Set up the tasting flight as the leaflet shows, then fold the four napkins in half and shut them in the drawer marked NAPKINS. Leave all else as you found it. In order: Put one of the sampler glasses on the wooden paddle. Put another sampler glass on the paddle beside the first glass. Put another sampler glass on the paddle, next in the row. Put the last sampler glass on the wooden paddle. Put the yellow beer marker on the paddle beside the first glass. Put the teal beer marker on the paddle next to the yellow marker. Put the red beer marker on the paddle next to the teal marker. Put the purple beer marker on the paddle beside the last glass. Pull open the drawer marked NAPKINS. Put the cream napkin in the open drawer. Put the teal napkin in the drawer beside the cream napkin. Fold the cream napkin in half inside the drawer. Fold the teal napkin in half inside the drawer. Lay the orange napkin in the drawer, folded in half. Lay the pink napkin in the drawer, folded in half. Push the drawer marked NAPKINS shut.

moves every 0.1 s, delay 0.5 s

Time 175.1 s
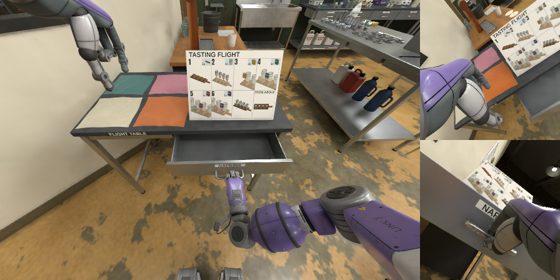C549 R524648321497565576497424565000t515539623i518554624m504554624r488556622e584589273 L457535325500600500500500400038t515490624i515417625m506457574r490460566e394521277 E500550

hold
R501497495t503531484m501493496
R501497491
R501498489
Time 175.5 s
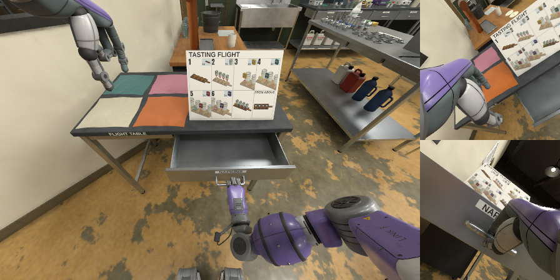C549 R524648315497565576497424565000t515539623i518553624m504553624r488555622e586591269 L457535325500600500500500400038t515490624i515417625m506457574r490460566e394521277 E500550

R501498489e502504491
R501498489e503505489
R501498490e503504489
R501498493e502503493
hold
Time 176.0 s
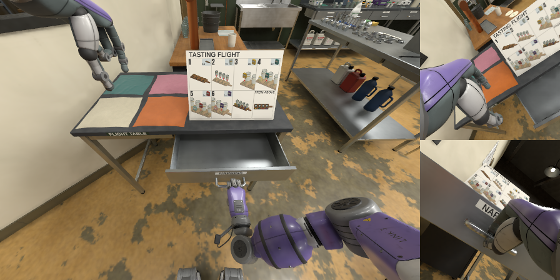C549 R524648312497565576497424565000t515540623i518553624m504553624r488555622e586591268 L457535325500600500500500400038t515490624i515417625m506457574r490460566e394521277 E500550

hold
hold
R501497493
R501497488i501482491r500493496
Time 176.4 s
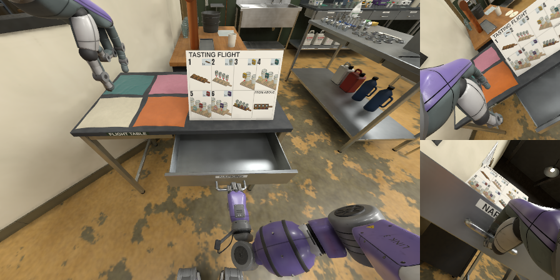C549 R524649310497565576497424565000t515540623i518553624m504553624r488555621e587593265 L457535325500600500500500400038t515490624i515417625m506457574r490460566e394521277 E500550

R501497484
R501497486
R500497490t503529485i499486493m500496498
Re502502494
Rt503530485i498487495
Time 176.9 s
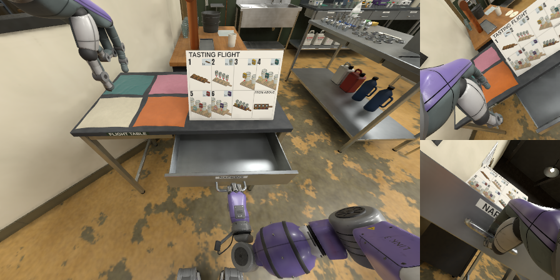C549 R524649309497565576497424565000t515541623i518553624m504552623r488555621e587593264 L457535325500600500500500400038t515490624i515417625m506457574r490460566e394521277 E500550

Ri497489495
R500496498
R500496494i497487494
R500496490i497486493
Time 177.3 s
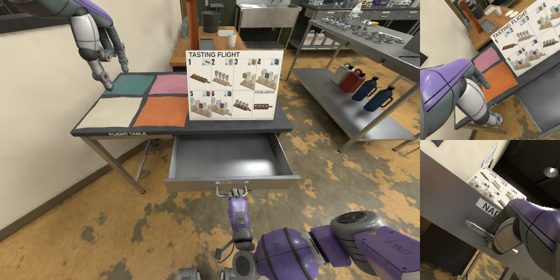C549 R525649304497565576497424565000t515541623i522551624m504551623r487553620e587594262 L457535325500600500500500400038t515490624i515417625m506457574r490460566e394521277 E500550

R500496487
R500496488i498485493
R501496492i501481491m500496499
Re502501494
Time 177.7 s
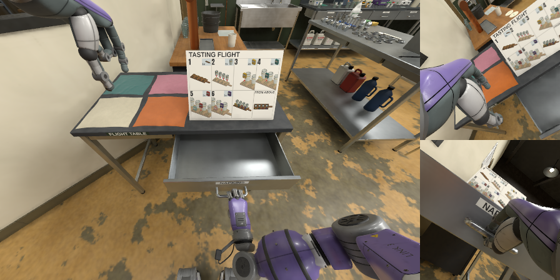C549 R525649303497565576497424565000t515542623i523552624m504551623r487554620e588595261 L457535325500600500500500400038t515490624i515417625m506457574r490460566e394521277 E500550

Ri498484493
R500496498i499483492
R500496497
R500496494
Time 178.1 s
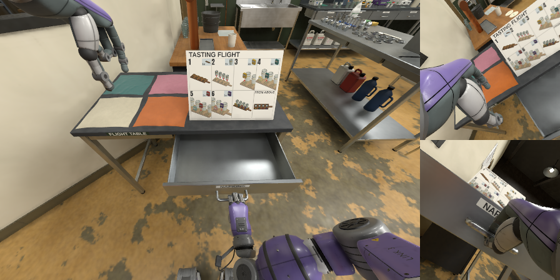C549 R525649299497565576497424565000t515542623i521552624m504551623r487554620e588595259 L457535325500600500500500400038t515490624i515417625m506457574r490460566e394521277 E500550

R501496490t504530485i500481490e503502491
R501496487e504503487
R501496487e504503487
R500496491
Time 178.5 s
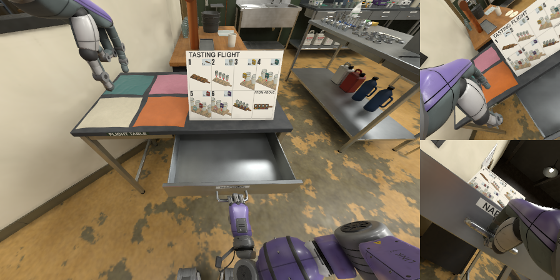C549 R525649299497565576497424565000t515542623i520552624m504550624r487554620e588596258 L457535325500600500500500400038t515490624i515417625m506457574r490460566e394521277 E500550

hold
Ri499482491
hold
R500496498
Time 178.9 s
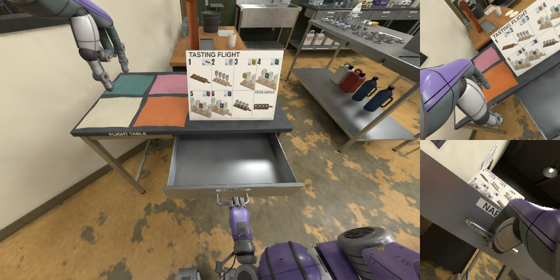C549 R525649296497565576497424565000t515542623i520551624m504550624r487554620e589596255 L457535325500600500500500400038t515490624i515417625m506457574r490460566e394521277 E500550

R500496494i498484492
R500496490
R500496487
R500496487e502502490
hold
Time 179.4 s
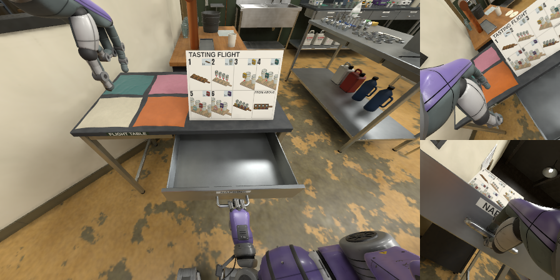C549 R525649295497565576497424565000t515542623i521551624m504550623r487553620e589597253 L457535325500600500500500400038t515490624i515417625m506457574r490460566e394521277 E500550

hold
hold
R500494498t503523489i498488494m500498499r501495498
R500493498t501508497i499496498m500499499r500499499
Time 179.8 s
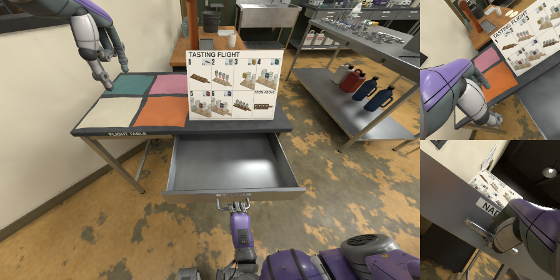C549 R525649291497565576497424565000t515542623i522551624m504550623r487553620e590597251 L457535325500600500500500400038t515490624i515417625m506457574r490460566e394521277 E500550

Rt499500500i500501500m500501500r500501500
Rt499500500m500502500r500502500
Rt500501499i500502500m500502500r500502500
Rt500502498i500503500m500502499r500502500
Rt500499498i500507500m500507500r500506500
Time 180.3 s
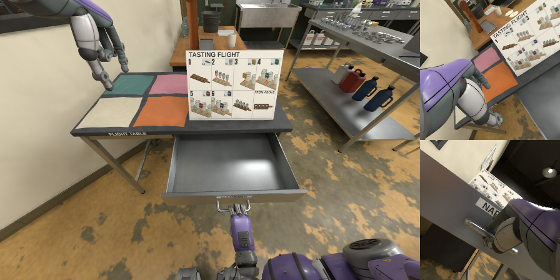C549 R525649290497565576497424565000t516541623i522551624m504549623r488553620e590597250 L457535325500600500500500400038t515490624i515417625m506457574r490460566e394521277 E500550

Rt500492499i500512501m500514501r500510501
Rt500484499i500517501m500520501r500513501
Rt501479499i499517501m500516501r500516501
R500500500t500488501m500511501
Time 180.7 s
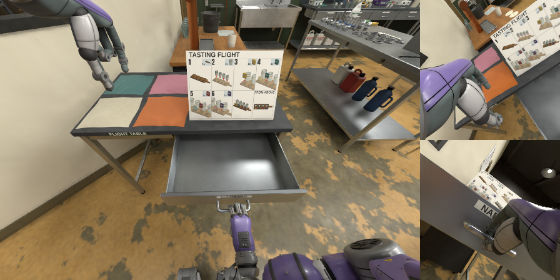C549 R525647290497564576498424564004t515534625i522553624m504553624r487556620e590597250 L457535325500600500500500400038t515490624i515417625m506457574r490460566e394521277 E500550

Rt500497501
hold
hold
hold
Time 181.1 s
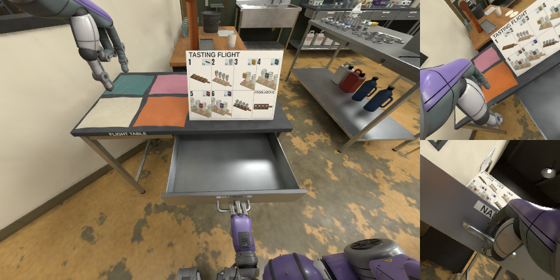C549 R525647290497564576498424564030t515524623i522568625m504569625r487567621e591597250 L457535325500600500500500400038t515490624i515417625m506457574r490460566e394521277 E500550

R500497497
R500494493e503500491
R500491489e506500485
R501487487
R501480490501500500500
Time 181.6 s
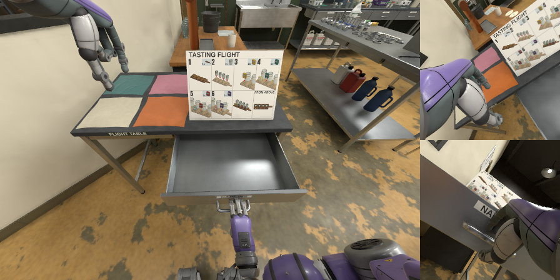C549 R525647290497565576498424565044t515517624i521576625m504576625r487577622e591597250 L457535325500600500500500400038t515490624i515417625m506457574r490460566e394521277 E500550

R500473496e510495493
R500467502e513493492
R500462506
R500462510500500500500
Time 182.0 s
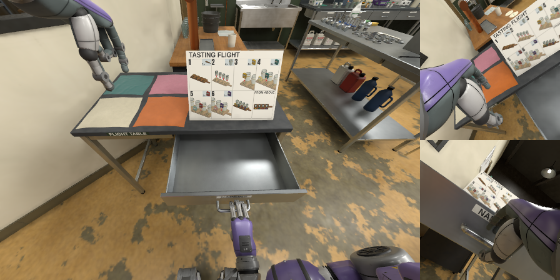C549 R525644286497565576498424565044t515517624i521576625m504576625r487577622e593597246 L457535325500600500500500400038t515490624i515417625m506457574r490460566e394521277 E500550

R500465512
R501478509
hold
hold
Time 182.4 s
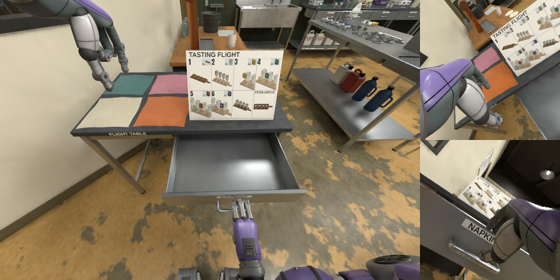C549 R525632285498564577498423564044t515517624i521576625m504576625r487577622e596595243 L457535325500600500500500400038t515490624i515417625m506457574r490460566e394521277 E500550

hold
Li500499500
Lt500505501i501493501m499499512r500501505
Lt500513501i504485501m498488533r499500525
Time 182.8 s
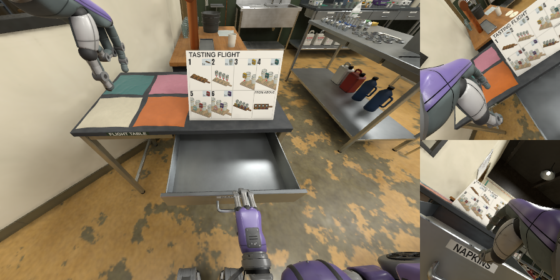C549 R526621289498565576498424565044t515517624i521576625m504576625r487577622e601592245 L457535325500600500500500400038t515490624i515417625m506457574r490460566e394521277 E500550

Lt500519499i505484500m498458547r498474550
Lt500517498i505486498m499445538r498446550
Li503492498m500455517r498436529
Lm500476502r500463508
Lm500487499r500483498
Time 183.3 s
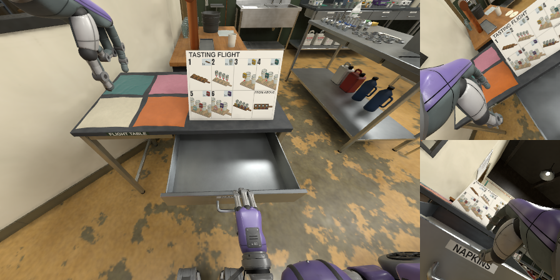C549 R526621289497564577498423564044t515517624i521576625m504576625r487577622e601592245 L457535325500600500500500400043t515493625i515412626m506457581r490461569e394521277 E500550

Lr500492498
Lm500496500
hold
R501497508498500500500t500495500i500505500m500505500r500505500 L501502501t500490501i500505501m500506500r500506500
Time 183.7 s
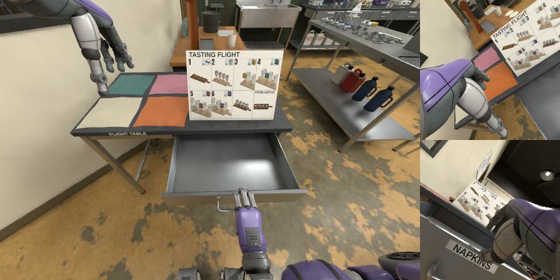C549 R526621289497564577498423564044t515517624i521576625m504576625r487577622e601592245 L457535325500600500500500400095t515511623i520396625m504406626r488413624e394521277 E500550

R503491524495500500500t500490500i500511500m500510500r500511500 L503507502t500484501i500511501m500512500r500513500
R505487538493500500500t500488500i500512500m500512500r500512500e509486522 L506514504i500511500m500512500r500512500
R506486543492500500500t500491500e509483525 L508521507t500494500i500507499m500511500r500510500
R506486545492500500500i500504500e508482524 L509525509t500497500i500501499m500505500
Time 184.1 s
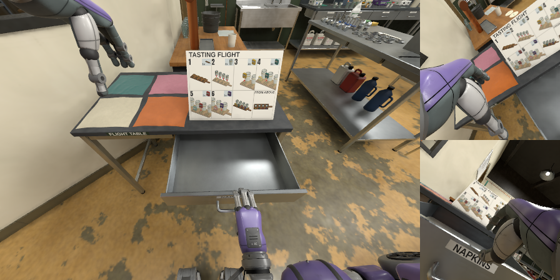C549 R526621289497564577498423564044t515517624i521576625m504576625r487577622e601592245 L457535325500600500500500400096t515512623i521395624m504394625r488394622e394521277 E500550

R507485545492500500500e508482523 L510526509i500501500m499500500
R507486545492500500500e506482523 L510526508i500503500m500502500
R506486544492500499500e505482522 L510526508m500502500
R506484541491500499500e503481522 L510526508
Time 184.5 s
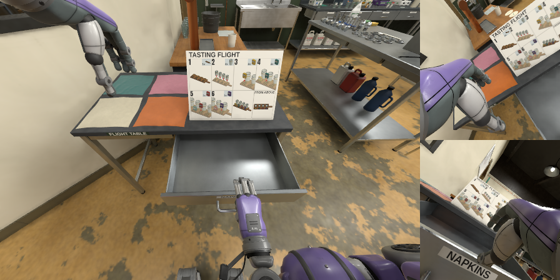C549 R527618298498569573498427569061t515509624i521585626m504585626r487586622e603589249 L458538326500600500500500400078t515498624i521406626m504404625r488405621e394522278 E500550

R504482533488501500500e502481522 L510527508
R502480524486501500500 L510526508
R501477518485501500500 L510525508
R500477514485500500500 L510526508
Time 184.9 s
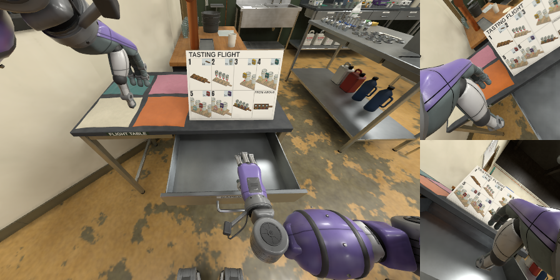C549 R529613316498577564498436577070t515504624i521589626m504589625r487589622e606581259 L462548329500600499500499400072t515496624i521409625m504408625r488410622e395527280 E500550

R500475513484500500500 L510525508
R500475513483501499500 L510526509
R499476513483501499500e492479525 L510526509
R499477514483501500500e491478524 L510527508500499500500
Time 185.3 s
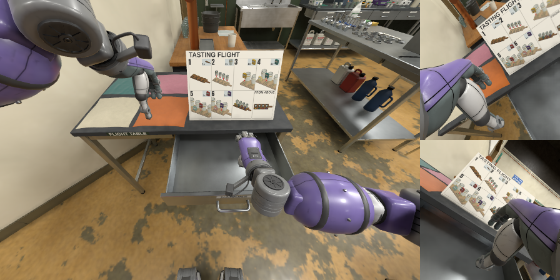C549 R531605331499588548498452588070t515504624i521589626m504589625r487589622e606572271 L467561333500600499500499400070t515495624i521411625m504411625r488410622e398533284 E500550

R500476514483501500500 L510526508
R500478513485500500500 L510523507
R499483510488500500500 L508519506
R500489506492500500500 L505512504
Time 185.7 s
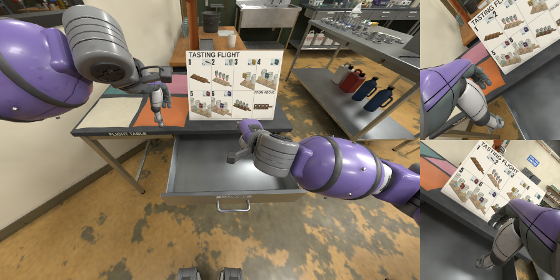C549 R531595336500596527499473596070t515504624i521589626m504589625r487589622e604564280 L471572337500600499500499400070t515495624i521411625m504411625r488410622e401539286 E500550

R500495502 L502506502e500500500
hold
L500499500501500500500
hold
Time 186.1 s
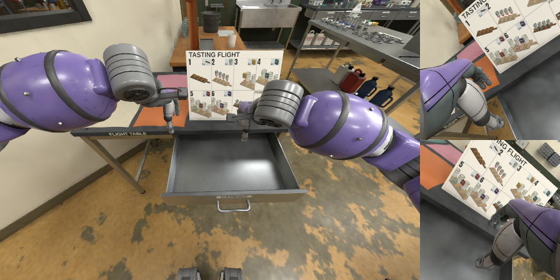C549 R531586340500600505499495600070t515504624i521589626m504589625r487589622e600557288 L475582340500600499501499400070t515495624i521411625m504411625r488410622e405544289 E500550

hold
B500501500
B500503500
B500506500
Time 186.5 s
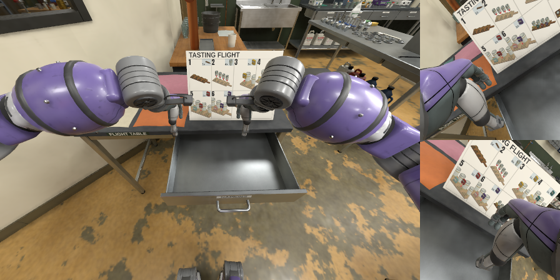C549 R531584341500600500499500600070t515504624i521589626m504589625r487589622e599556289 L476584341500600500501500400070t515495624i521411625m504411625r488410622e405544289 E500550

B501510500
B501513501
B501517501
B500520501
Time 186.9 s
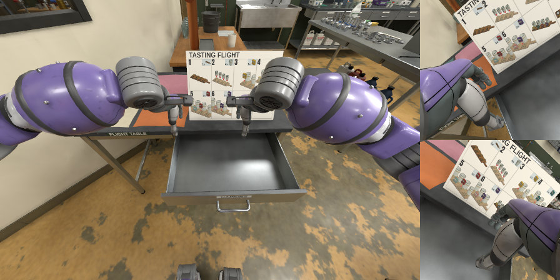C549 R531584341500600500499500600070t515504624i521589626m504589625r487589622e599556289 L476584341500600500501500400070t515495624i521411625m504411625r488410622e405544289 E500550

B501523501
B501526501
B501529501
B501531502
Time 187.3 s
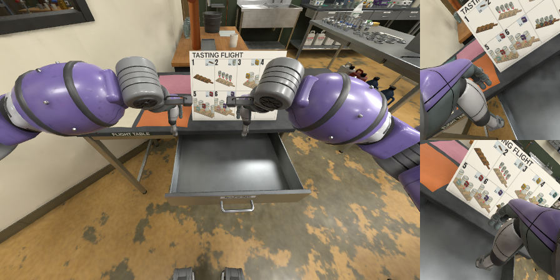C549 R531584341500600500499500600070t515504624i521589626m504589625r487589622e600556289 L476584341500600500501500400070t515495624i521411625m504411625r488410622e406544289 E500550

B501533502
B501535502
B501537501
B502538502
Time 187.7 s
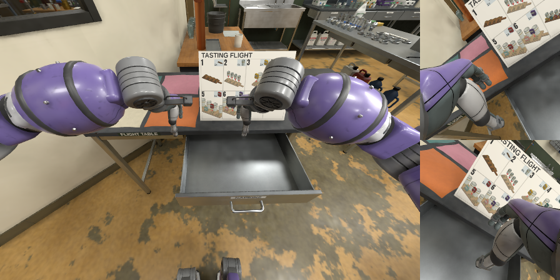C549 R531584341500600500499500600070t515504624i521589626m504589625r487589622e599556289 L476584341500600500501500400070t515495624i521411625m504411625r488410622e405544289 E500550

B502540502
B502541502
B501540502
B501541502
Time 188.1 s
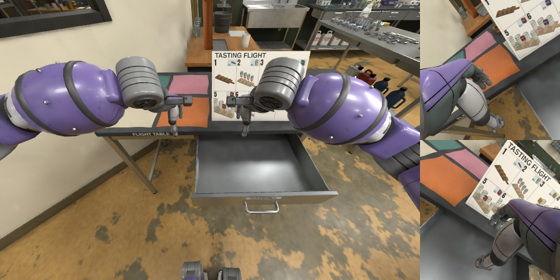C549 R531584341500600500499500600070t515504624i521589626m504589625r487589622e601556289 L476584341500600500501500400070t515495624i521411625m504411625r488410622e407544289 E500550

B501541502
B502540502
B502540502
B502539501
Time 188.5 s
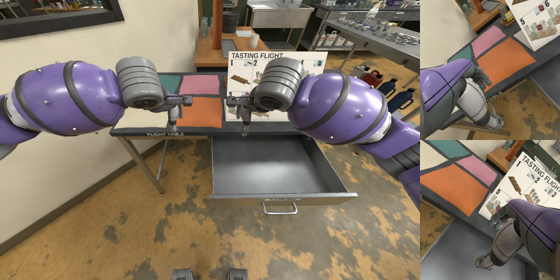C549 R531584341500600500499500600070t515504624i521589626m504589625r487589622e599556289 L476584341500600500501500400070t515495624i521411625m504411625r488410622e405544289 E500550

B501537501
B501535502
B501533502
B501531502
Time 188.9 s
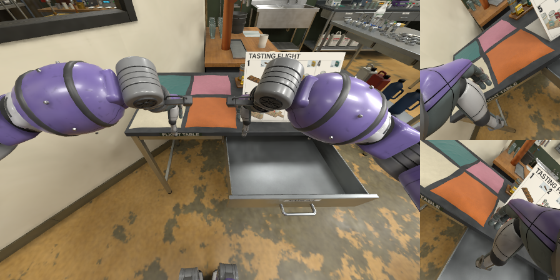C549 R531584341500600500499500600070t515504624i521589626m504589625r487589622e601556289 L476584341500600500501500400070t515495624i521411625m504411625r488410622e407544289 E500550

B501529501
B501526501
B501524501
B501520501
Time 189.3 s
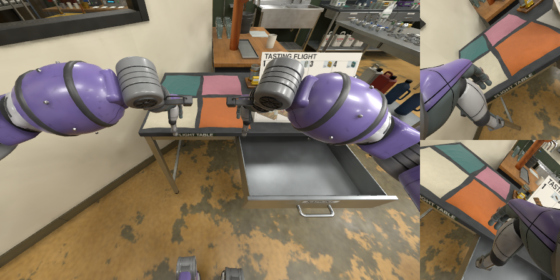C549 R531584341500600500499500600070t515504624i521589626m504589625r487589622e599556289 L476584341500600500501500400070t515495624i521411625m504411625r488410622e405544289 E500550

B501518501
B501514501
B500511500
B500507500
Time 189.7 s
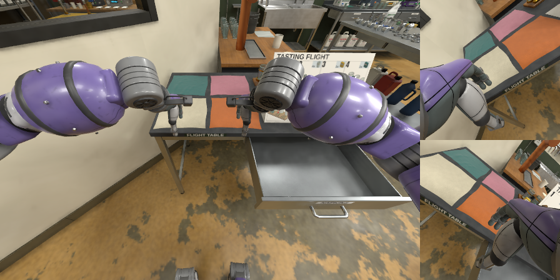C549 R531584341500600500499500600070t515504624i521589626m504589625r487589622e599556289 L476584341500600500501500400070t515495624i521411625m504411625r488410622e406544289 E500550

hold
B504502500
B513505500
B525510500
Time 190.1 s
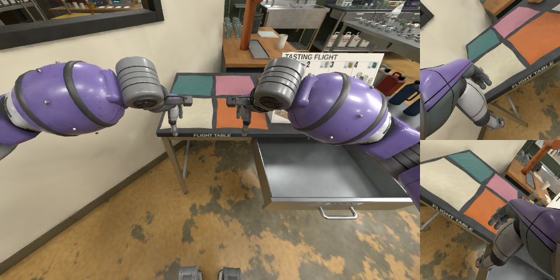C549 R531584341500600500499500600070t515504624i521589626m504589625r487589622e599556289 L476584341500600500501500400070t515495624i521411625m504411625r488410622e406544289 E500550

L498502503 B537515500
B546519500
B553522500
B559524499
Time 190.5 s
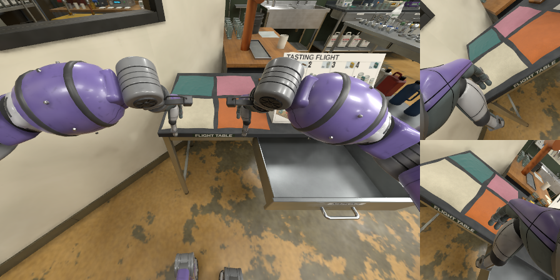C549 R531584341500600501499499600070t515504624i521589626m504589625r487589622e598556290 L476584341500600501501501400070t515495624i521411625m504411625r488410622e405544290 E500550

B562526499
B561525500
B559524500
B555522500
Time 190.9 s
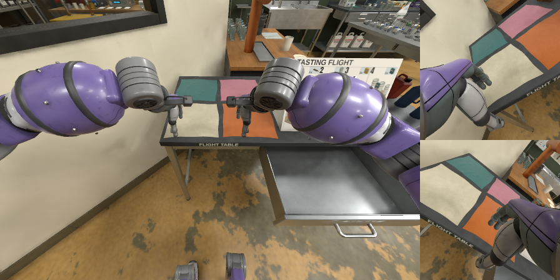C549 R531584341500600500499500600070t515504624i521589626m504589625r487589622e600556286 L476584341500600500501500400070t515495624i521411625m504411625r488410622e406544286 E500550

B547519500
B538516500
B527511499
B515506499
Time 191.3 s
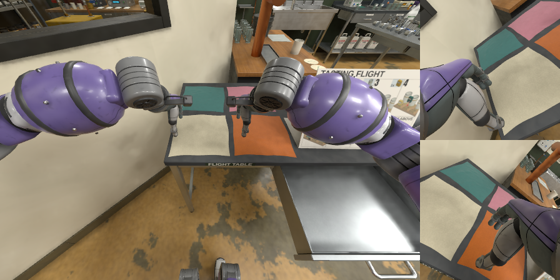C549 R531584341500600500499500600070t515504624i521589626m504589625r487589622e599556289 L476584341500600500501500400070t515495624i521411625m504411625r488410622e405544289 E500550

hold
hold
hold
hold
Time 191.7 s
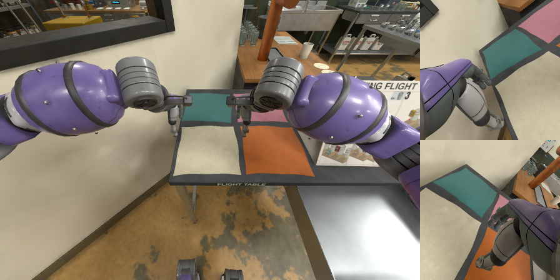C549 R531585341500600500499500600070t515504624i521589626m504589625r487589622e600556286 L476584341500600500501500400070t515495624i521411625m504411625r488410622e406544287 E500550

hold
hold
hold
R499507500 L501506500
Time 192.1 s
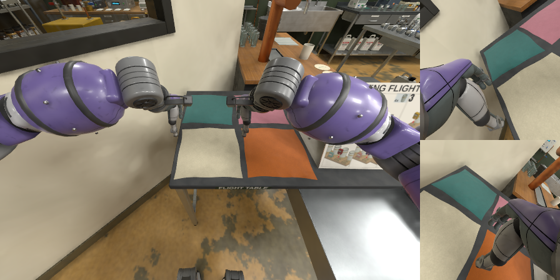C549 R531584341500600500499500600070t515504624i521589626m504589625r487589622e599556289 L476584341500600500501500400070t515495624i521411625m504411625r488410622e405544289 E500550

R497515500 L502515500
R495524500 L504524500
R494529500 L505530500
R493533500 L506533500
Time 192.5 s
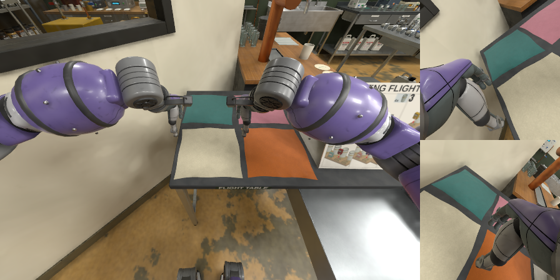C549 R531584341500600500499500600070t515504624i521589626m504589625r487589622e599556289 L476584341500600500501500400070t515495624i521411625m504411625r488410622e405544289 E500550

R493533500 L506534500
R494534500 L506534500e506514500
R494532500 L505532500
R494531500e495511497 L504531501
